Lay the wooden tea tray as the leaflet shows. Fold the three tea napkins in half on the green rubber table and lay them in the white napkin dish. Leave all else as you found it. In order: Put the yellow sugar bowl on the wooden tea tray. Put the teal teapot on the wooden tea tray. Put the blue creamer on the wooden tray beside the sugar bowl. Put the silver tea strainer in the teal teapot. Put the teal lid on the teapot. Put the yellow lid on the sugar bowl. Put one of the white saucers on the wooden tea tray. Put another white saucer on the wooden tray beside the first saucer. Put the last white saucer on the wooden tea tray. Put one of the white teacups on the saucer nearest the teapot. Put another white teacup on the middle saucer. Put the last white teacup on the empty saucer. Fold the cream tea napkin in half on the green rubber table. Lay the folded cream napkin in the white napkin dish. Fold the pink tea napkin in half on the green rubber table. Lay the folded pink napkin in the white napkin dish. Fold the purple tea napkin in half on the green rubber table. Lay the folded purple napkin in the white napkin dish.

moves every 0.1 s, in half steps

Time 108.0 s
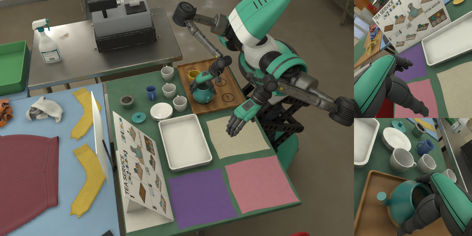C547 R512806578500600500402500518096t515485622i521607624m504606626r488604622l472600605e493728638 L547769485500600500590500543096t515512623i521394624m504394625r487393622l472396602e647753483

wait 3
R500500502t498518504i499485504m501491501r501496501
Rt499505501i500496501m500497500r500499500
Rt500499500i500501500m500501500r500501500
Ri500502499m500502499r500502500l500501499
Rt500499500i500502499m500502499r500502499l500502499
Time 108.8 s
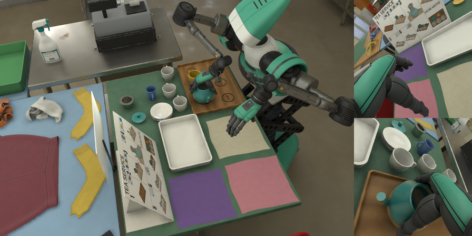C547 R512806578500600500402500518096t515482621i521609623m504608625r488605622l472600605e493728639 L547769485500600500590500543096t515512623i521394624m504394625r487393622l472396602e647753483

Rt500500499i500502498m500503498r500503499l500503498
R500500500t500497498i500506496m500506496r500506496l500507496
Rt499490494i500511493m500511493r500511493l500511492
Rt500492495i500509494m500509494r500510494
Rt499496497i500504497m500504497
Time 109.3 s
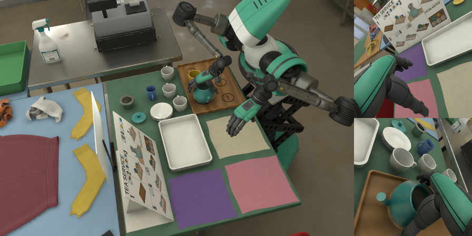C547 R512806578500600500402500518096t515474616i521618617m504618619r488616616l472610598e493728639 L547769486500600500590500543096t515512623i521394624m504394625r487393622l472396602e647753483

Rt500501499i500499500l499506495
Rr500501499l500504497
Ri500499501
Rl500502498
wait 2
R500492500
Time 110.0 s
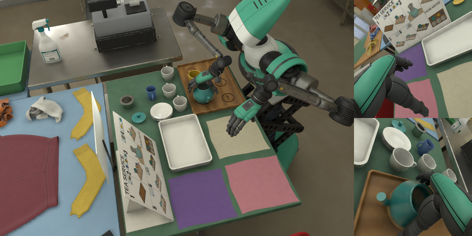C547 R512806578500600500402500518096t515476616i521618617m504618618r488618614l473613596e493728639 L547769486500600500590500543096t515512623i521394624m504394625r487393622l472396602e647753483

R500484500
R500476500
R500470500
R500464500
R498460500
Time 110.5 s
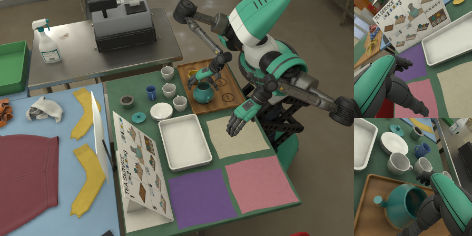C547 R512800578500600500402500518096t515476616i521618617m504618618r488618614l473613596e494726641 L547769486500600500590500543096t515512623i521394624m504394625r487393622l472396602e647753483

R496456499
R496454499e511480518
R496460501e513478517
R498470500e514476513
R498484500
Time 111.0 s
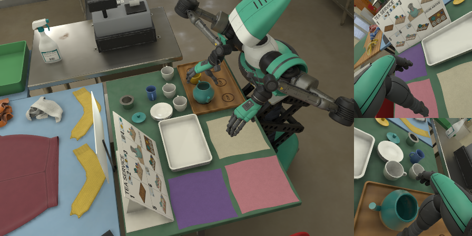C547 R511789578500600500402500518096t515476616i521618617m504618618r488618614l473613596e497720646 L547769486500600500590500543096t515512623i521394624m504394625r487393622l472396602e647753483

R500494500
hold
hold
R483500503t500501501i500497502m500497502r500498502l499491506
R462500507500498500500t500508505i500492505m500492505r500493505l499489508
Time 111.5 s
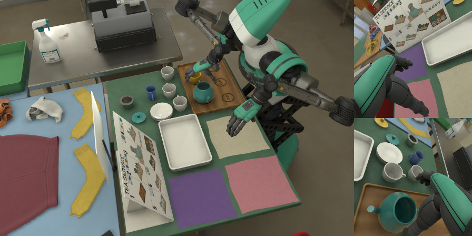C547 R508788579500600500402500518096t515476616i521616618m504617619r488618615l472608600e497720647 L547769485500600500590500543096t515512623i521394624m504394625r487393622l472396602e647753483

R441500511t500511507i500488507m500488507r500489507l500489508
R424500512500496500500t500511506i500488506m500488505r500488506l500491505
R418500511i500488504m500488502r500488503l500491504
R418500512498496500500t500509503i500489502m500489501r500488501l500495502e501518545
R416500512t500511502i500491501m500487500r500488500l500498501
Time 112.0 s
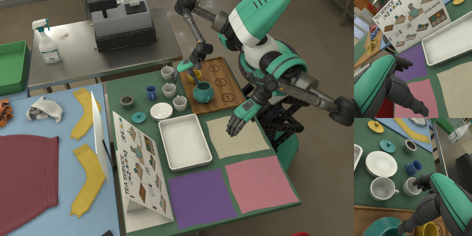C547 R487788582501600500401501515093t515490624i521598625m504598625r488599622l472595607e495726660 L547769485500600500590500543096t515512623i521394624m504394625r487393622l472396602e647753483

R416498512500496502500i500494500m500494500r500490500l500498501
R418500512t500507500i500495500m500495500r500495500
R418500512500498502500i500495500m500497500r500497500
R420500513500496502500t500504500i500497500
R424502512t500501500i500499500m500499500e501508515
